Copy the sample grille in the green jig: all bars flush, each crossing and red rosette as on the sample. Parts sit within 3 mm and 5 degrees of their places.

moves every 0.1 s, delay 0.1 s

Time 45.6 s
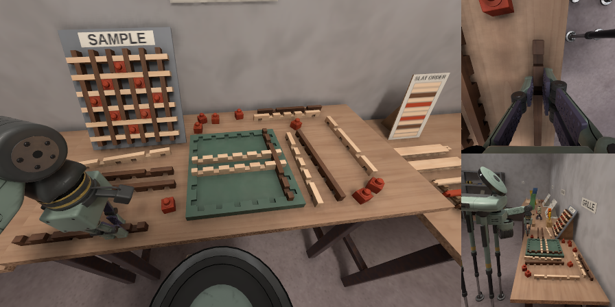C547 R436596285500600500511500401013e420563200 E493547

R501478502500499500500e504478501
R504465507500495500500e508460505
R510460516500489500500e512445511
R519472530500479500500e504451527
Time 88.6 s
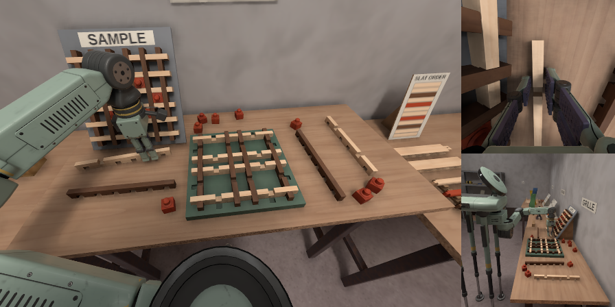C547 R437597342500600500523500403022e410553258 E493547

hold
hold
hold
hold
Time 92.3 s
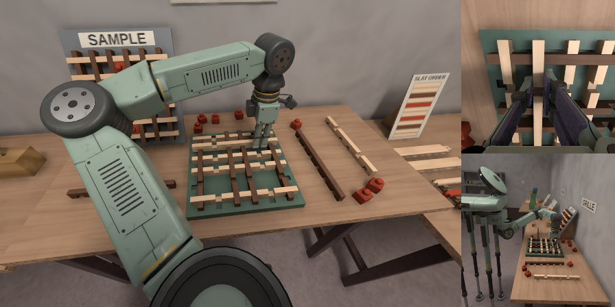C547 R522592350500600499511499401013e442543309 E493547

R500504500
R500504500
R500503500
hold
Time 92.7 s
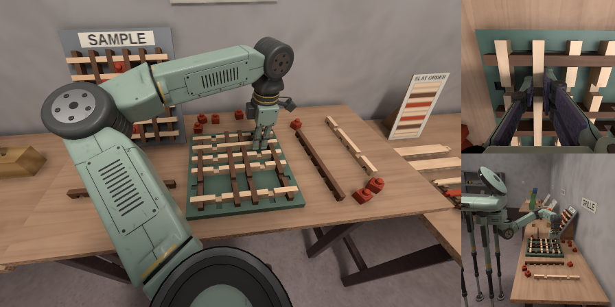C547 R522594350500600500512500401013e441543309 E493547

hold
hold
R500500500500500500514
hold
hold
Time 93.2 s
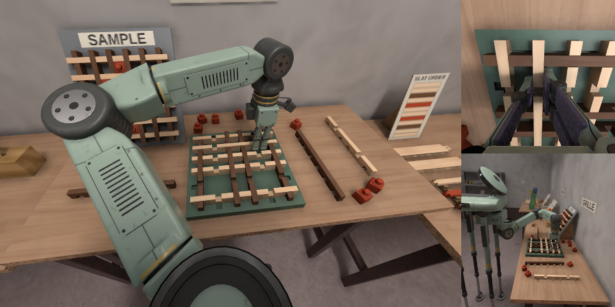C547 R522594350500600500512500401013e441544309 E493547

hold
hold
hold
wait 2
R500491500
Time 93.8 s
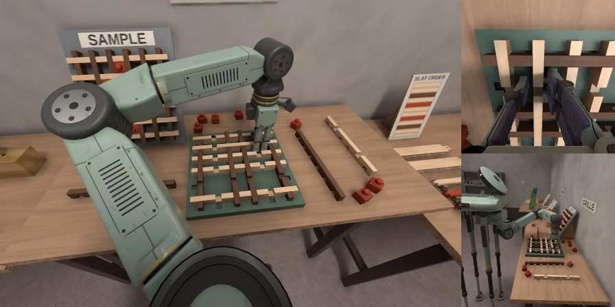C547 R522594350500600500512500401027e441544309 E493547

R503481501500498500500
R515474505500491500500
R529476510500483500500e528493518
R542486515500475501500e539495525
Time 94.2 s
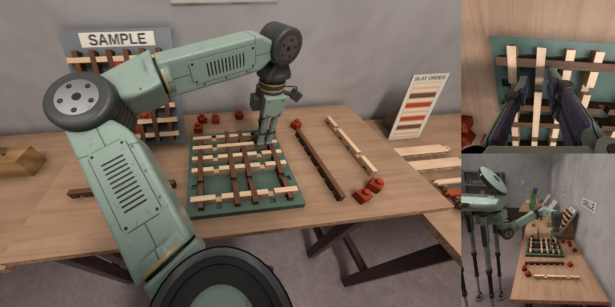C547 R524588350501600500517500402027e445540310 E493547

R550496517500469501500e546499528
R554499518501466500500e550502527
R554501518501466500500e550500521
R554501518501466500500
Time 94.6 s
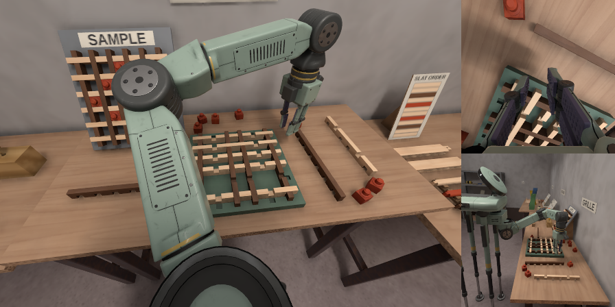C547 R544583357500600499556500417027e463539321 E493547

R555500518501466500500
R555500519501466500500
R555501519501466499500
R555501519501466499500
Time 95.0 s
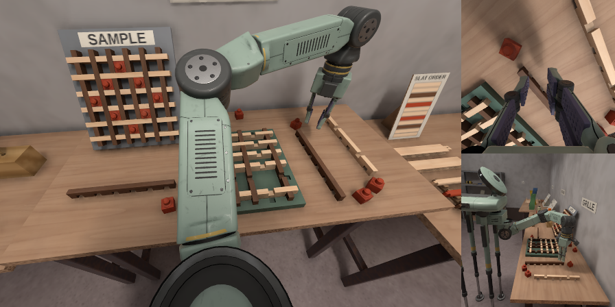C547 R567583365499600499589500454027e488537327 E493547

R552501518502468500500
R545504515502472500500
R536507512501478500500
R520510508501487499500
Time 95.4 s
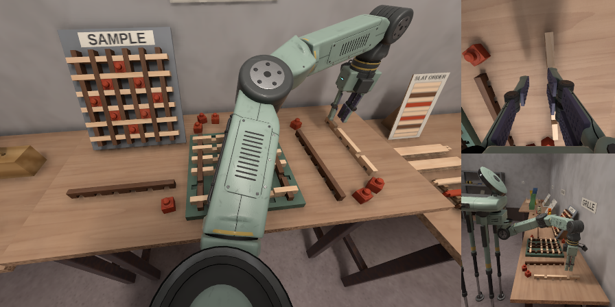C547 R591584372499600499600501504027e514539327 E493547

R508511504501494499500
R501507502
hold
hold
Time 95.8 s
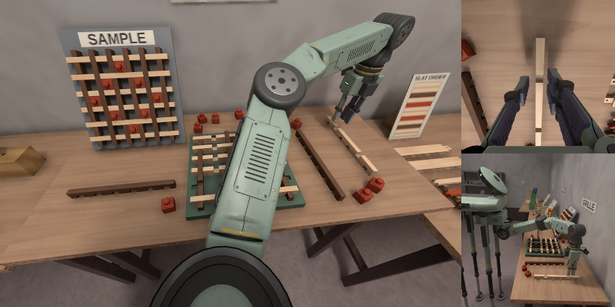C547 R595587374500600499599500512027e520542326 E493547

hold
R501509502
R502515503501501500500
R502513502
hold
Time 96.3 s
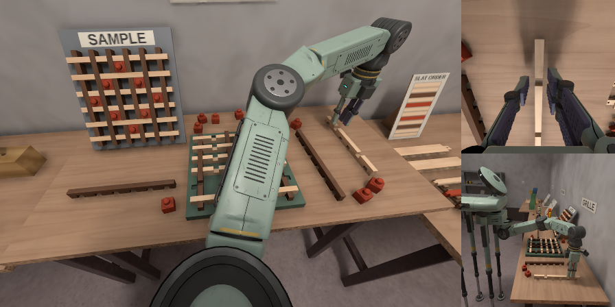C547 R595591374500600500599500511027e520544327 E493547

hold
hold
R500506500
R500512500
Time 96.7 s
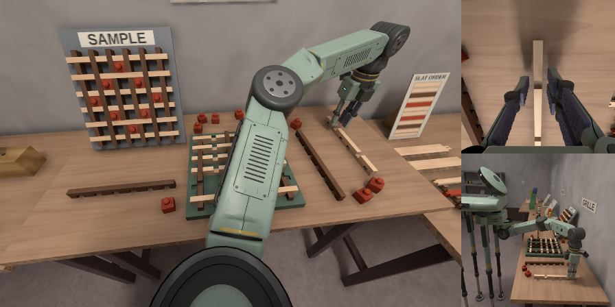C547 R596592374500600500599500511027e520544327 E493547

R500514500499500500500
R500511499
R500506499
hold
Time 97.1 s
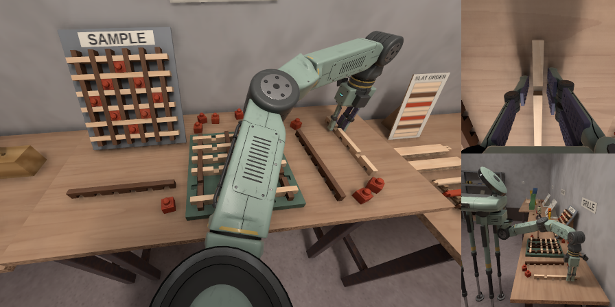C547 R596597374500600500599500511027e519546328 E493547

hold
R500500500500500500479
hold
hold
hold
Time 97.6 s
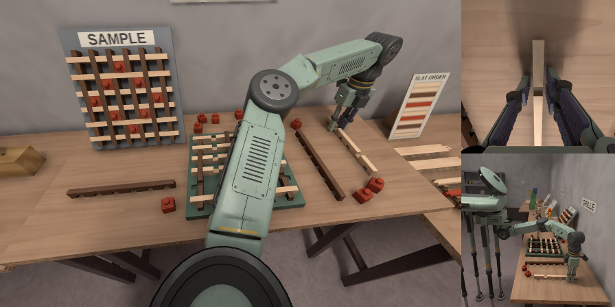C547 R595597374500600500599500511020e518546328 E493547

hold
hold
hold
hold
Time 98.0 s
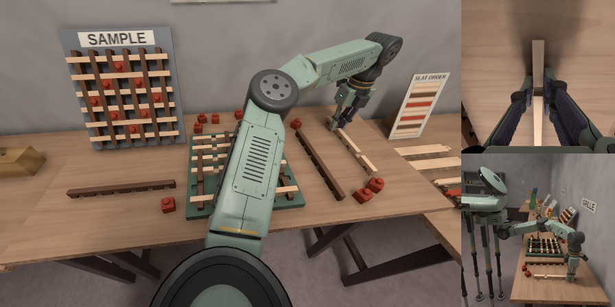C547 R595597374500600500599500511014e518546328 E493547

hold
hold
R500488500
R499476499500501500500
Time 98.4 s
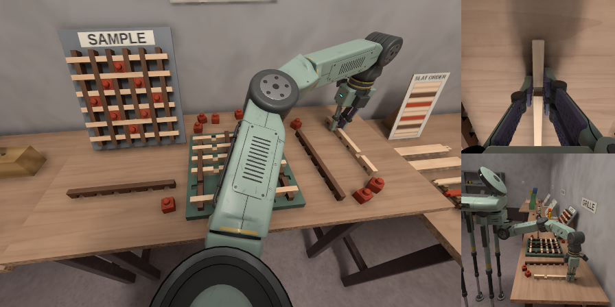C547 R595597374500600500599500511013e518546328 E493547

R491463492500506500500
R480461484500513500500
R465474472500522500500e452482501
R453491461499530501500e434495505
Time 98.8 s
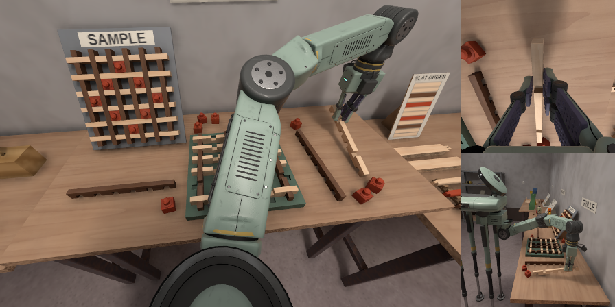C547 R590582370501600501600499498015e514539326 E493547

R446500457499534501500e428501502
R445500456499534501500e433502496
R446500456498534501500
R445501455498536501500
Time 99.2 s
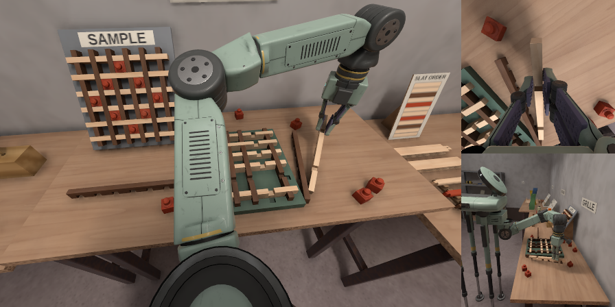C547 R571581354501600502590500457014e485537327 E493547

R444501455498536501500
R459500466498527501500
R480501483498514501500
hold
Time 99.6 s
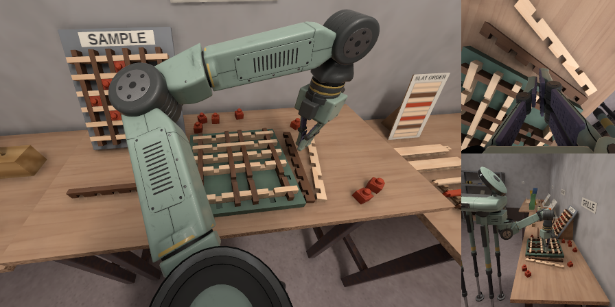C547 R549581336501600501560501420003e462541321 E493547

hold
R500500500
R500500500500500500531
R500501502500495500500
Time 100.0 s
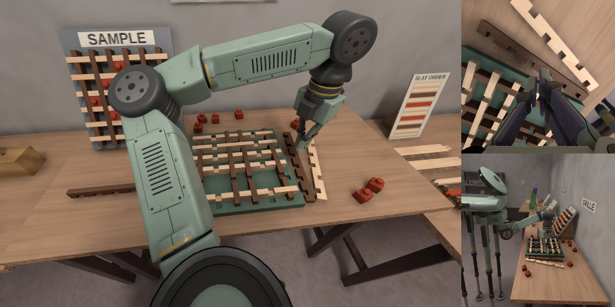C547 R548581335500600500558500418003e461541321 E493547

R501503504500489500500
R502505508500480500500
R502507511500472500500
R502507513500467500500
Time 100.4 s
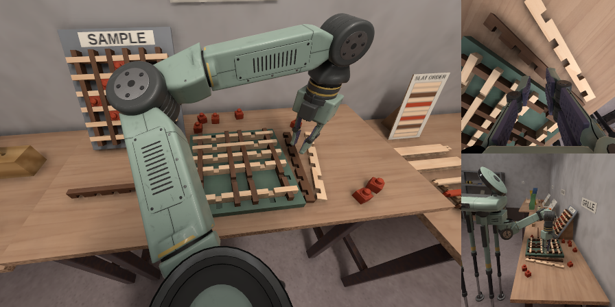C547 R548583338500600500574500432028e462540321 E493547

R502508514500464500500e503503503
R502508514501465500500e503509506
R502508513501467500500
R502506510500474500500
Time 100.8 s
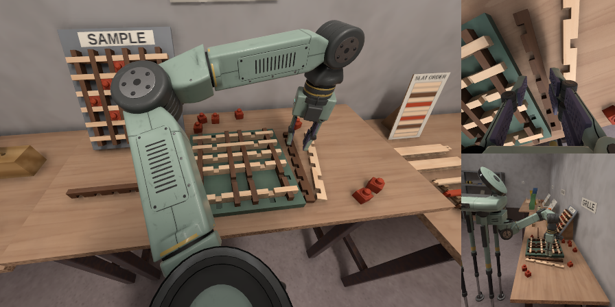C547 R549586344500600500597500478034e463540321 E493547

R501503506500483500500e502502502
R500502504500491500500e500506503
Re500504502
R500500500
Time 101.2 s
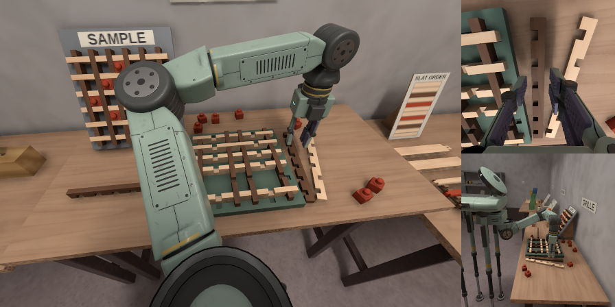C547 R550588346500600499600500500034e464540322 E493547

hold
R500501500
R500506500
R500512500
R500517500
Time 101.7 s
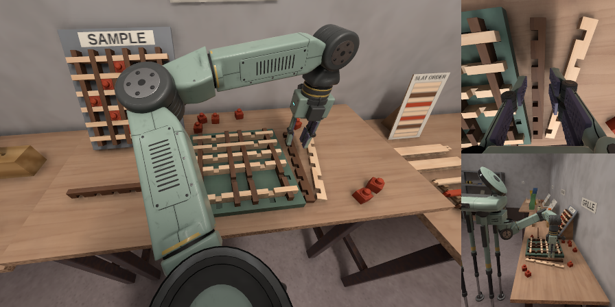C547 R550589346500600500600500500034e464541322 E493547

R500519500
R500516500
R500511500
R500505500
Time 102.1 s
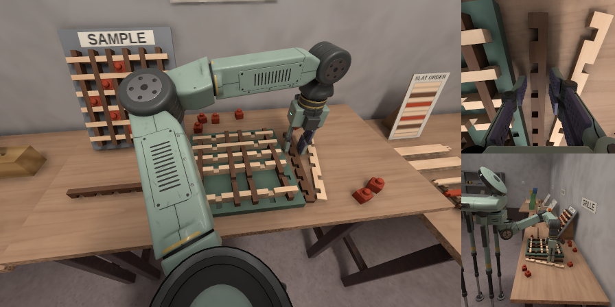C547 R550596346500600499600500500034e463544323 E493547

hold
hold
R500500500501500500479
hold
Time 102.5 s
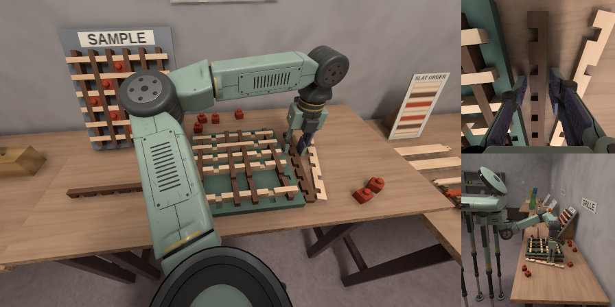C547 R550597346500600500600500500034e463544323 E493547

hold
hold
hold
hold
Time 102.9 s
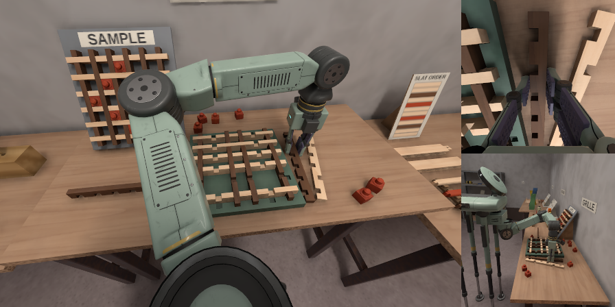C547 R550597346500600501600500500023e463544323 E493547

hold
hold
hold
hold
R500490500
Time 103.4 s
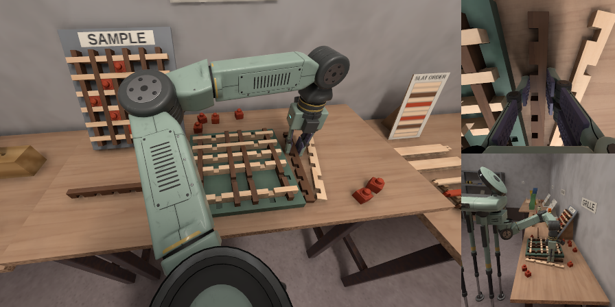C547 R550597346500600501600500500023e463544323 E493547

R499480503
R495480516500499500500
R492487531499497500500
R489494543499496500500
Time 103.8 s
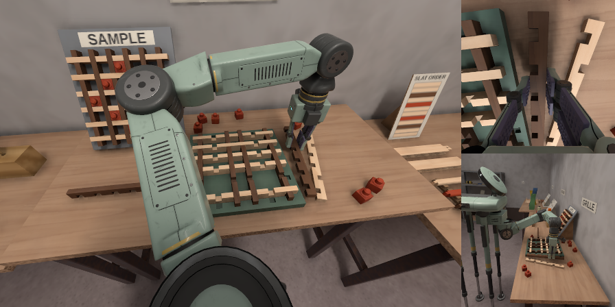C547 R549591349500600501600500500023e463542323 E493547

R488498546501496500500
R487500549501496500500
R487501547501496500500
R488502545501497500500
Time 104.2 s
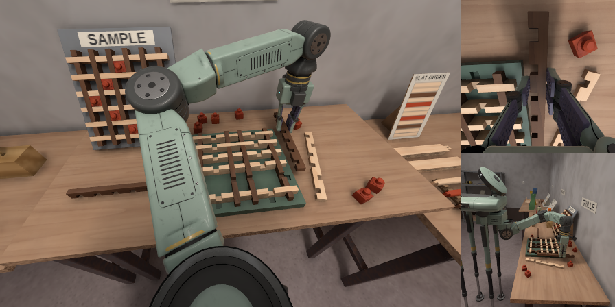C547 R544590368500600499600500506023e467544325 E493547

R489503540501497500500
R493510526
R497517512501499500500
R500517504
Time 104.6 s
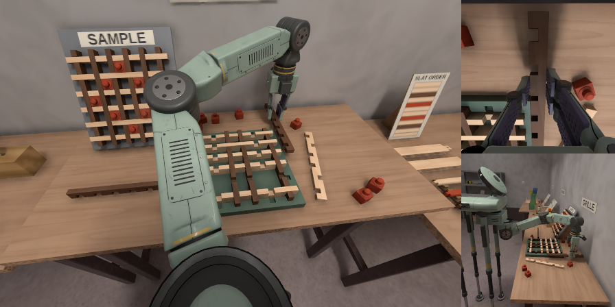C547 R540592384500600499599500511023e471546327 E493547

R500512501
R500506500
hold
hold
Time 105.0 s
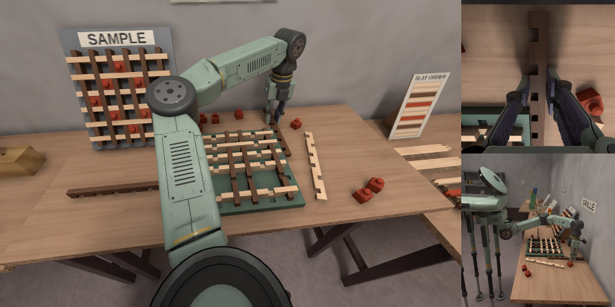C547 R539597385500600500599500511023e471549328 E493547

hold
R500500499500500500511
hold
hold
hold
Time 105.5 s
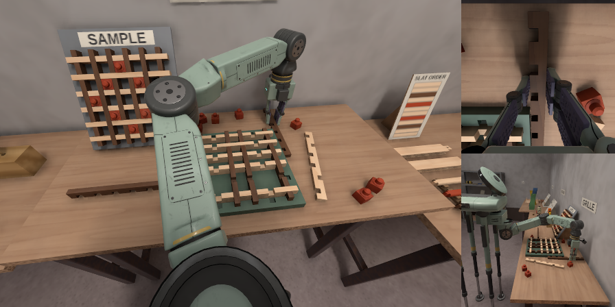C547 R539597385500600500599500511023e470549328 E493547

hold
hold
hold
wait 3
R500490500
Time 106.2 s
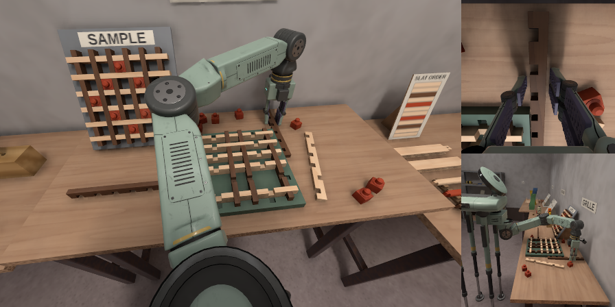C547 R539597385500600500599500511034e470549328 E493547

R501481498
R506475485500502500500
R512476471500504500500e497489495
R517485456500506500500
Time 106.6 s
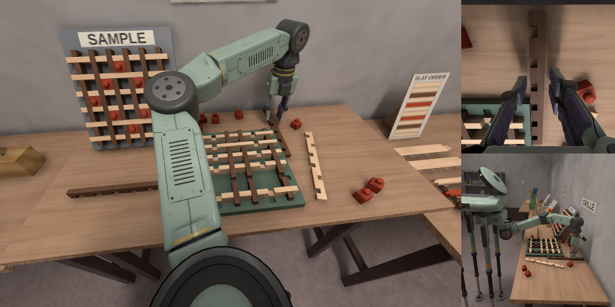C547 R540591383500600500600500510034e471546327 E493547

R520496446500508500500
R522501441500508500500
R522502442499508500500
R522502441499508500500
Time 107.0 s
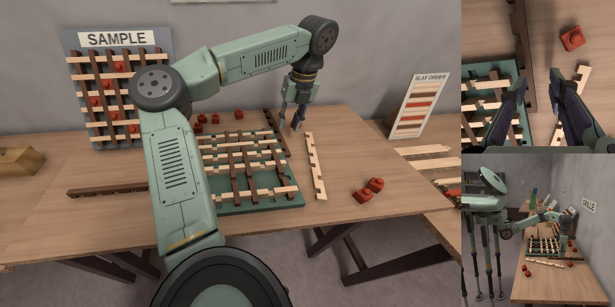C547 R548587361500600501600500499034e467542324 E493547

R522502441499508500500
R521501445499508500500
R518501453499507500500e510497502
R514501464499505500500e510501504
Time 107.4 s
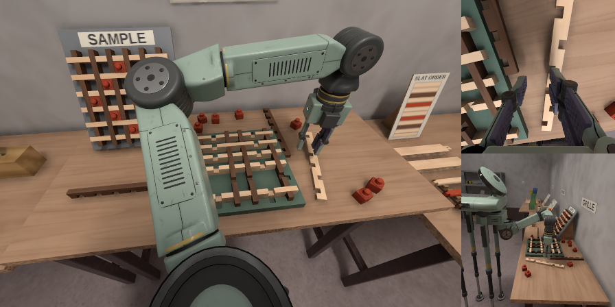C547 R557588337500600501599500488034e469539323 E493547

R510501476499503500500e508507506
R504501489e504508505
hold
hold
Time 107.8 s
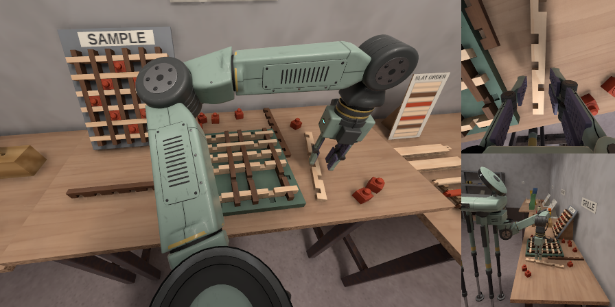C547 R561588326500600501598500482034e472540325 E493547

R501500500
R501501500
R500507500
R499513501
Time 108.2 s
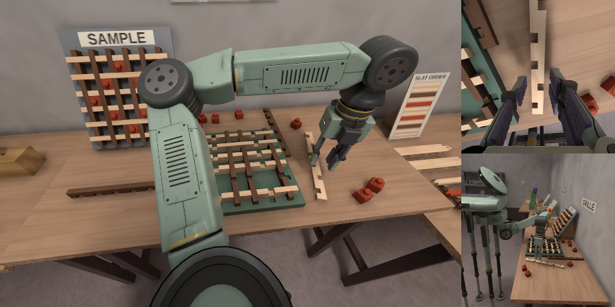C547 R562588325500600500598500483034e472540325 E493547

R500518501
R500518500
R500514500
R500509500
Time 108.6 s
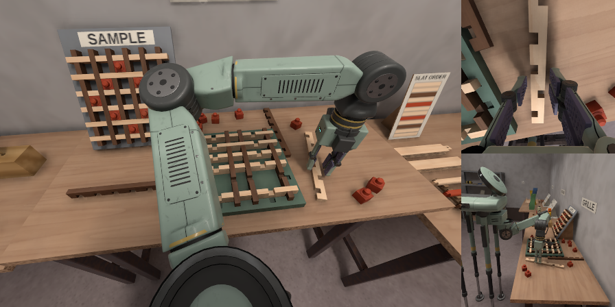C547 R561595326500600500598500483034e472543326 E493547

hold
R500502500
hold
R500500500499501500479
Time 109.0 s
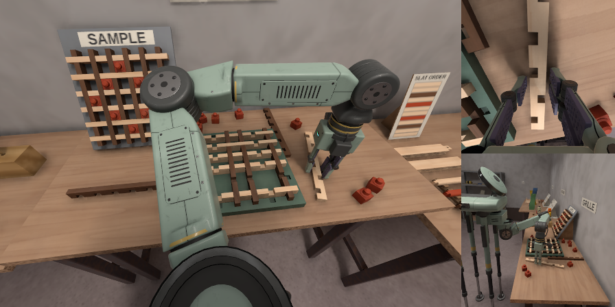C547 R561597326500600500598500483034e472544326 E493547

hold
R500500500500500500500
hold
hold
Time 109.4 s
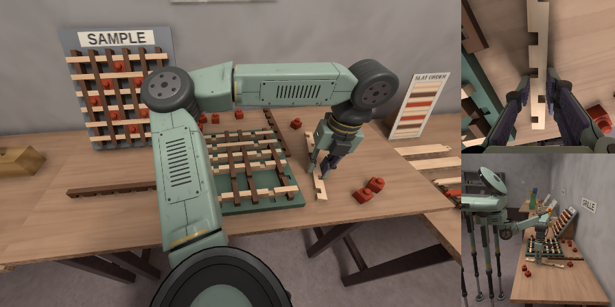C547 R561597326500600500598500482023e472544326 E493547

hold
hold
hold
hold
